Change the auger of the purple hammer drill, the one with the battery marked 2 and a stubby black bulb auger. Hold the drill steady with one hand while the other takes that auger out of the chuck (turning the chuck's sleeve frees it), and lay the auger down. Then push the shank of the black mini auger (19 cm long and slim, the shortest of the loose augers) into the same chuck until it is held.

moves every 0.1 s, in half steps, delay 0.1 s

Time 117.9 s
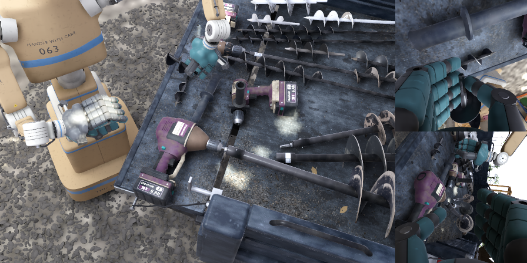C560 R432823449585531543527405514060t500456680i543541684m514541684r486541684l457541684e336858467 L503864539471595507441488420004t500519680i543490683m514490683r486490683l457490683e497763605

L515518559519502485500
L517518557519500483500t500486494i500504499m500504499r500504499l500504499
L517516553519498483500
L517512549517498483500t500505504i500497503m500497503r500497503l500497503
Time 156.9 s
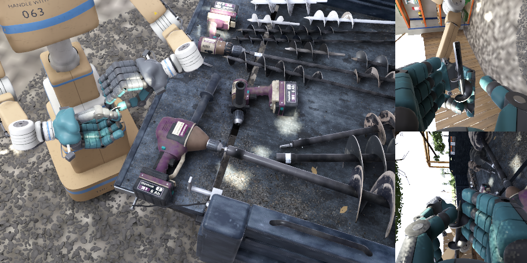C560 R439790426595513529488599496007t500480680i543512684m514512684r486512684l457512684e330813469 L441786447413533462534594505076t500553680i543451684m514451684r486451684l457451684e475803542

L525486513
L512490509
hold
hold
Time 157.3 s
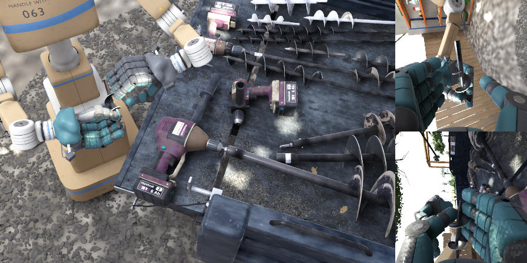C560 R439790426595513529488599496007t500480680i543512684m514512684r486512684l457512684e330813469 L447784450413533462534594505076t500553680i543451684m514451684r486451684l457451684e480799545

hold
hold
R498494498500500498500 L500498500500498500500
R505484482496504494500 L513498491500486506500
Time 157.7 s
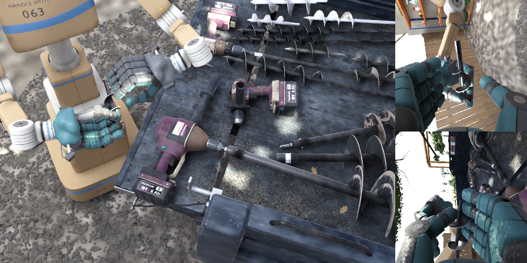C560 R439790425595512529488599496007t500480680i543512684m514512684r486512684l457512684e330813469 L447784450414533462534594505076t500553680i543451684m514451684r486451684l457451684e480799545

R510474464494508492500 L525498481499472514500
R512470455495510490500 L529498477497466518500
R510470452495512490500 L531496478497466518500
R508470454495512490500 L531494478497468518500
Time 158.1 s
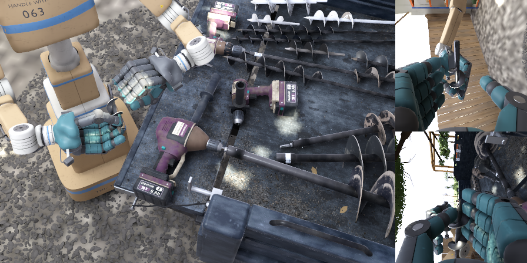C560 R442786417597508523494600493007t500480680i543512684m514512684r486512684l457512684e331811465 L453784445420524445523597510076t500553680i543451684m514451684r486451684l457451684e480801552

R506470454495512490500 L529494479497468520500
R505470452495512490500 L531494482495468520500
R505470452494514492500 L535492484495468522500
R504468454494514492500 L535490486495468522500
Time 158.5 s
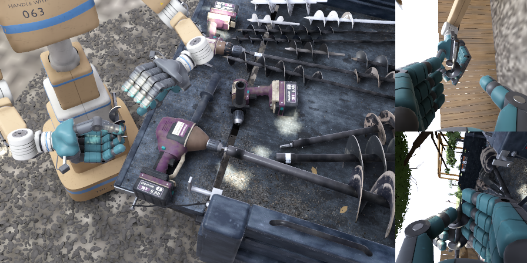C560 R444780406599502514500599488007t500480680i543512684m514512684r486512684l457512684e331807461 L461783440432512427506599511076t500553680i543451684m514451684r486451684l457451684e479804561

R504470454494514492500 L537490488493470522500
R503470452494514492500 L539490490493470522500
R501470452494514492500 L538492492493470524500
R499470452494514492500 L540492496493470524500
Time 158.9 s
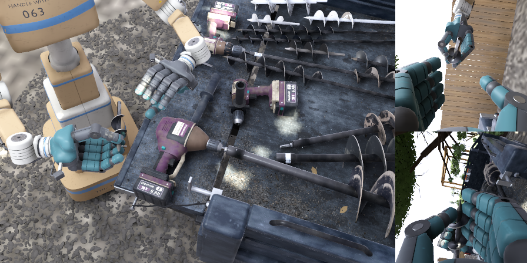C560 R446773394600495503505598483007t500480680i543512684m514512684r486512684l457512684e332802455 L472781437452496412484599505076t500553680i543451684m514451684r486451684l457451684e476808570

R497470452494514494500 L542492498493470524500
R496472454494514494500 L542490502493472524500
R494470454494516494500 L544492506493472524500
R493472452494516494500 L546494508493470524500
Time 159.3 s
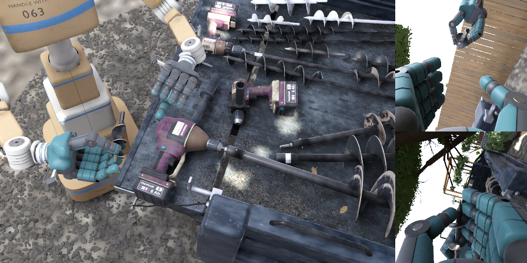C560 R446768382599491493508597477007t500480680i543512684m514512684r486512684l457512684e333798452 L483780437474485405467594495076t500553680i543451684m514451684r486451684l457451684e472811575

R493470452494514494500 L545494512491470524500
R492472454494514494500 L545496514491472522500
R490472453496516494500 L547496518491472524500
R489470451496518496500 L547496522491472524500
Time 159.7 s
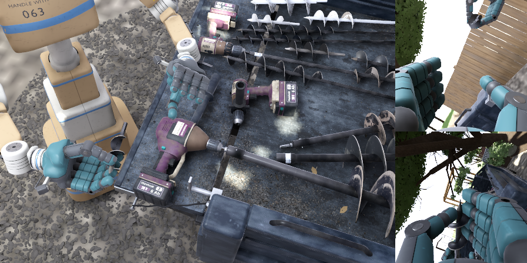C560 R445762371598486483509596472007t500480680i543512684m514512684r486512684l457512684e334794448 L494780439498477403453586480076t500553680i543451684m514451684r486451684l457451684e467814580

R486470453494516496500 L547500526491472524500
R486470453494516496500 L547500528489472523500
R486474457496516496500 L546504530489472523500
R489482475 L544506534489472523500
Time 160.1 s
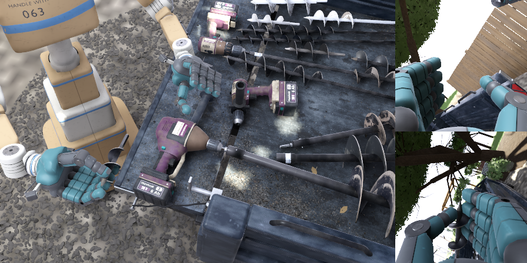C560 R443758361595483474508594468007t500480680i543512684m514512684r486512684l457512684e334791446 L504780445519472406445576466076t500553680i543451684m514451684r486451684l457451684e463816583

L542504538489472523500
L542506540489472523500
R496496504 L542510542489472523500
L538510544489472523500
